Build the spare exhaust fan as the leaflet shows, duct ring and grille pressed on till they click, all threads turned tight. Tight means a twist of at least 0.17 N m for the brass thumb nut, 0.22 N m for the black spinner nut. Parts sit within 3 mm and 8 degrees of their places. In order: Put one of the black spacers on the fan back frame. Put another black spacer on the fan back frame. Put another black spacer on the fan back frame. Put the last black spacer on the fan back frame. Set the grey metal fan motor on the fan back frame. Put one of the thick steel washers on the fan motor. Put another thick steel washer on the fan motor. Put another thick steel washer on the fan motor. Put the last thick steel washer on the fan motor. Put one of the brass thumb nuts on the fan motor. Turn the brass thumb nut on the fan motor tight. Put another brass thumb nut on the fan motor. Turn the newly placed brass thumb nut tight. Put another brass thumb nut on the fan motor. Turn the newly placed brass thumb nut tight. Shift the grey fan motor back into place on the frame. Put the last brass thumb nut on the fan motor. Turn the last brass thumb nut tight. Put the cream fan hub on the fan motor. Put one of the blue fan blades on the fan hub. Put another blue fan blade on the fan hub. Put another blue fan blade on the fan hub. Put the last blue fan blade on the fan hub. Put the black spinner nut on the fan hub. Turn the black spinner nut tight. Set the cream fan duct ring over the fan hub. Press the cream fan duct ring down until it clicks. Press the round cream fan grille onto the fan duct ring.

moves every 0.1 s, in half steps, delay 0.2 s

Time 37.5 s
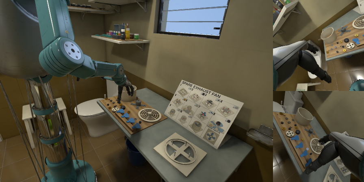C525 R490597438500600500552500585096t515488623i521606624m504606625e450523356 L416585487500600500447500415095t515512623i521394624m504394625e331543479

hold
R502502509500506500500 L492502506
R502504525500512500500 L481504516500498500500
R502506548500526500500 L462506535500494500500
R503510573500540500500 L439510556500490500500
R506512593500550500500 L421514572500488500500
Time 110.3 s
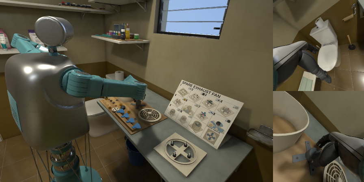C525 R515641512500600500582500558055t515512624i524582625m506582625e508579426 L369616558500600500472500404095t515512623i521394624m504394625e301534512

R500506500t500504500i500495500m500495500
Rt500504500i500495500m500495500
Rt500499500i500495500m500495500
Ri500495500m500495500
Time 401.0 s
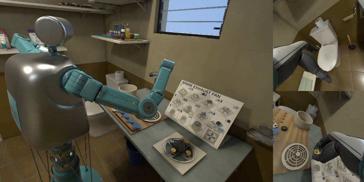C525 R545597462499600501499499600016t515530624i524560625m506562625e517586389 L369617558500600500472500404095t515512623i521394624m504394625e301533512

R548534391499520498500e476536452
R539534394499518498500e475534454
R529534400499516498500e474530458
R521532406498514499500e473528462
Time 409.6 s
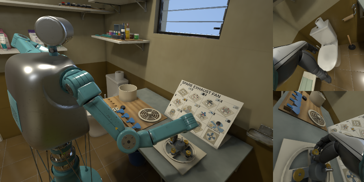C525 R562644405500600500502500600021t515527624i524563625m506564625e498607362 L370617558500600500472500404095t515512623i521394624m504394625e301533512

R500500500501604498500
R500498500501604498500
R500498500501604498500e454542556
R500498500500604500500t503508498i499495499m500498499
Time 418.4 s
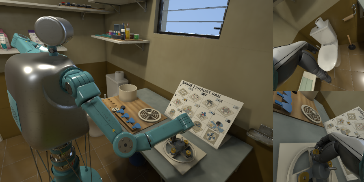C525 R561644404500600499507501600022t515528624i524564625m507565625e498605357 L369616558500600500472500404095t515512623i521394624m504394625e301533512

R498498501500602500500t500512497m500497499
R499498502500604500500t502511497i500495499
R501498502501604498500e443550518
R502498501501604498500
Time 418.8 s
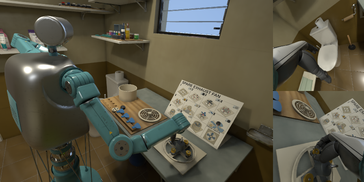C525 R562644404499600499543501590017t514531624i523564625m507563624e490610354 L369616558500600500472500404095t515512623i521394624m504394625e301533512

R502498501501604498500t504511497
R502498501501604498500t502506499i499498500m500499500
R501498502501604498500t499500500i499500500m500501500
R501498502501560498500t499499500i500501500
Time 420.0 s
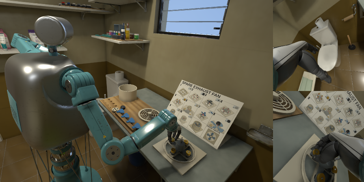C525 R561644404500600499572501569022t514528624i524564625m507564624e484614355 L369616558500600500472500404095t515512623i521394624m504394625e301533512

R500498500502398501500t502504500i500499500m500500501
Rt502509498i499497499m500498499
R500498500500520500500t501513497i499495498m500495498e485512496
R500500500500578500500i499496499
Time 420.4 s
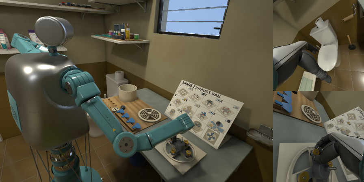C525 R562644404500600500507500600022t515528624i524564625m507565625e498603355 L369616558500600500472500404095t515512623i521394624m504394625e301533512

R500498500500602500500i500496499
R500498500500604500500t503511497e438548494
R499498502500604500500i499495499
R501498502501604498500m499497499
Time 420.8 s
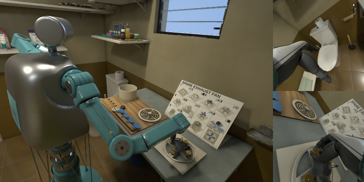C525 R562644404500600499542501591017t514530623i523563625m507563624e491608353 L369616558500600500472500404095t515512623i521394624m504394625e301533512

R501498502501604498500e465548555
R502498501501606498500t501506499i500497500m500499500
R502498501501606498500t499500500i501500500m501500500
R502498501501560498500t500499500i500501500m501501500
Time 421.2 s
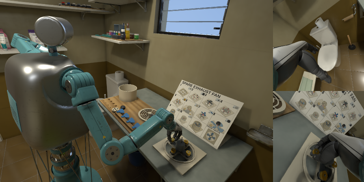C525 R561644404499600500592501539017t514530623i523563625m506562624e482618358 L369616558500600500472500404095t515512623i521394624m504394625e301533512

R502500501501482498500i500502500m500502500
R502500501500424500500
R501500498500402500500
R500498500501398498500
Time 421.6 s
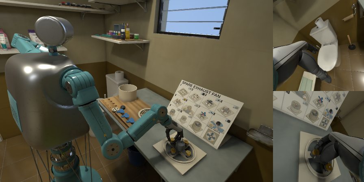C525 R562644404500600500600500504021t513528624i524564625m507563624e480622367 L369617558500600500472500404095t515512623i521394624m504394625e301533512

R500498500502398499500e536452452
R502498499502398501500
R502498499502398501500t499502499
R502498501502398501500t500499500i500498500m500498501
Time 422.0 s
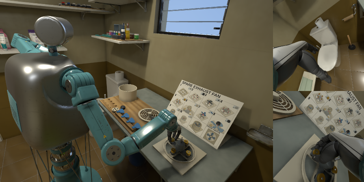C525 R561644404500600499572501569022t515528624i524565625m506564624e485613353 L369617558500600500472500404095t515512623i521394624m504394625e301533512

R500500500500398500500t501503500m500501501e569454535
R500498500500442500500t501509499i499497499m500499500
R502498501500522500500t501513497i499495498m500497498
R500500500500580500500
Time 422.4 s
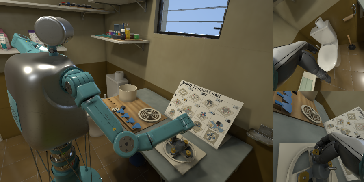C525 R562644404500600499507501600021t515528624i524563625m506564625e498602354 L369616558500600500472500404095t515512623i521394624m504394625e301533512

R500500500500600500500t501513497i499495499m500496499
R499500502501602498500t502512497e439546490
R501500502501602498500i499494499
R502500501502604499500t503512497
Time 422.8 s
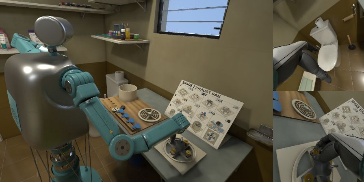C525 R562644404499600499543501590018t514530624i524563625m507563624e491607351 L369616558500600500472500404095t515512623i521394624m504394625e301533512

R502500501501604498500e467550553
R502500501500604500500t501506498i500498499m500499499
R502500501500604500500t499500500i499500500m500501500
R502498501499580498500t500499500i500501500
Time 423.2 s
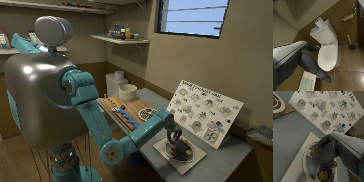C525 R561644404499600500593500538018t515530624i524562625m507563624e482617356 L369616558500600500472500404095t515512623i521394624m504394625e301533512

R502498501499542498500t500499500i500502500m500502500
Rt501499500i500502500m500502500
Ri500502500m500501500
hold
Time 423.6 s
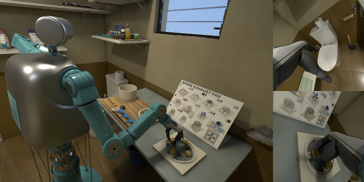C525 R562644404500600501599500484021t513527624i523563625m507564624e481622369 L369617558500600500472500404095t515512623i521394624m504394625e301533512

R500500500499492502500
R500502500499458502500
R500502500500422500500
R498500499500402500500
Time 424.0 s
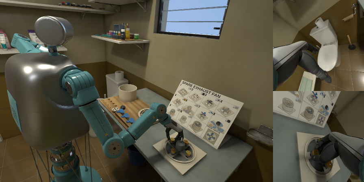C525 R562644404500600501599500485023t514527624i523565625m507565624e481622369 L369617558500600500472500404095t515512623i521394624m504394625e301533512

R500500500500398500500
R500498500502398499500i500501500m500501500
R500498500502398499500m500501501e539450461
R500498500502398501500t501500500i500501500m500502501
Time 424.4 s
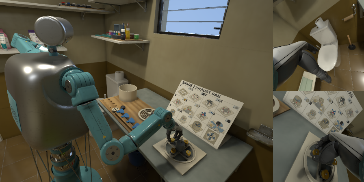C525 R562644404499600499588501547024t514526624i523565625m507565624e483615355 L369616558500600500472500404095t515512623i521394624m504394625e301533512

R502498501502396501500t501503500i500498500m500499501
R502498501502396501500i501500500m499500500e567454528
R500498500502412501500t501507499i500498500m500498500
R500498500500480500500t500501500i500497500m500497500
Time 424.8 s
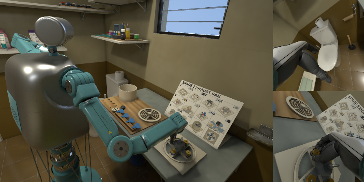C525 R562644404500600499534501594024t515527624i523566625m507566625e493605350 L369616558500600500472500404095t515512623i521394624m504394625e301533512

R502498501500554500500t500505499i500499500m500498500
R500500500500594500500t500509497i499497499m500497498
R500500500500602500500t501513496i499496498m500496497e436542477
R499500502501602498500i499495498m500496498
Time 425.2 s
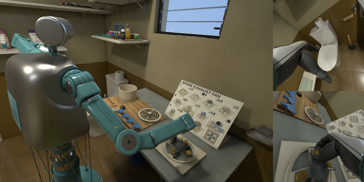C525 R562644404500600499517501599020t516529624i524564625m506564625e497602352 L369616558500600500472500404095t515512623i521394624m504394625e301533512

R501498502501602498500i499494498e454548519
R502498501501602498500t503511497
R502498501501604498500t503509498i499496499
R502498501500604500500t501503500i500499500m500499500
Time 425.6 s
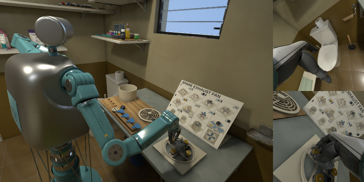C525 R561644404499600500579501562017t514531624i524563625m506562624e485611350 L369616558500600500472500404095t515512623i521394624m504394625e301533512

R501498502500590500500t499500500i500501500m500501500
R501498502498520499500t500499500i500501500m500502500
R501500502498446499500i500502500
R501500498498406499500i500501500
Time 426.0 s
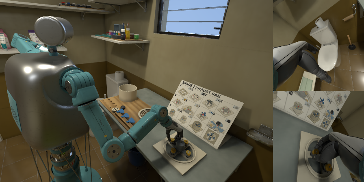C525 R562644404499600501600501495019t513529624i524564625m506562624e482620363 L369616558500600500472500404095t515512623i521394624m504394625e301533512

R501500498500398500500i500499500
R500500500500396500500t500502499i500499500e528450448
R502500501500396500500
R502500501502396501500t499502499
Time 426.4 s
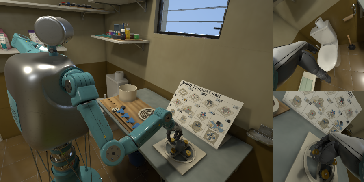C525 R562644404500600500589501546021t515528624i524565625m506564624e484613352 L369616558500600500472500404095t515512623i521394624m504394625e301533512

R502498501502398501500t500499500m500500501e559456512
R502498501502398501500t500501500i500501500m500501501
R499498502502410501500t501506499i500499500m500499500
R500498500502478501500t501512497i499496499m500496498
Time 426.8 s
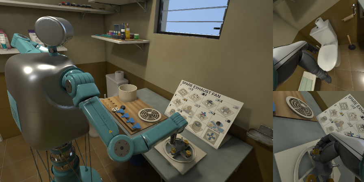C525 R562644404500600499534501594021t515528624i524564625m506564624e494603349 L369616558500600500472500404095t515512623i521394624m504394625e301533512

R500500500500554500500t501512497
R498500499500594500500t501512497i500496499m500497499e439534463
R499500502500602500500
R499500502500604500500i500495499m500497499e446542494
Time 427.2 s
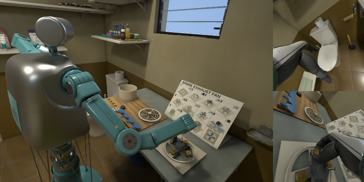C525 R562644404500600500517501599018t515530623i523563624m507562623e497600350 L370616558500600500471500404095t515512623i521394624m504394625e301533512

R499500502501604498500
R501500502501604498500t503511497i499496499
R501498502501604498500t503508498i499497499
R501498502501604498500t501503500i500499500m500499500
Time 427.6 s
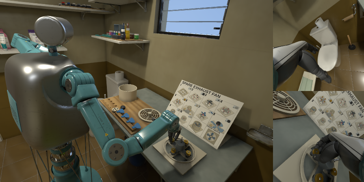C525 R562644404499600499579501562017t514531624i524563625m507562624e486609348 L369616558500600500472500404095t515512623i521394624m504394625e301533512

R501498502501590498500t500499500i500501500m500501500
R501500502501522498500i500502500m500502500
R502500501500448500500t501500500
R501500498500408500500i500501500
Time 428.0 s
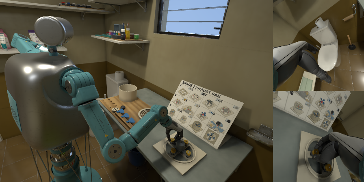C525 R562644404500600500600500496019t513529624i524563625m507563624e483618360 L369616558500600500472500404095t515512623i521394624m504394625e301533512

R501500498500398500500e513452437
R500500500500398500500t500501499
R502500501502398501500
R502498501502398501500e550454493
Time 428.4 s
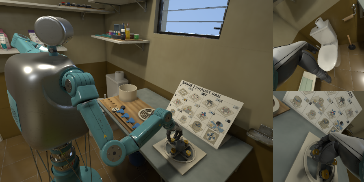C525 R562644404500600499588501547021t514528624i524565625m507564624e485611350 L369616558500600500472500404095t515512623i521394624m504394625e301533512

R502498501502398501500t501499501i500500501m500500502
R499500502502398501500t501500500i500501500m500502501
R500498500502412501500t501505499i500499500m500499500
R501498498500480500500t501511497i499496499m499497498
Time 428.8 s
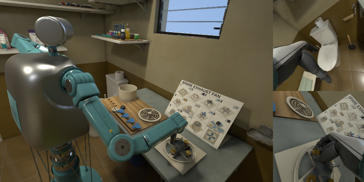C525 R562644404500600499534501594022t514528624i524565625m507564624e494601347 L369617558500600500472500404095t515512623i521394624m504394625e301533512

R502500501500554500500t501512497m499496498
R498500501500592500500t501512497i499496499m500496499e440530459
R498500501500602500500
R499500502500604500500i500496499e447540490
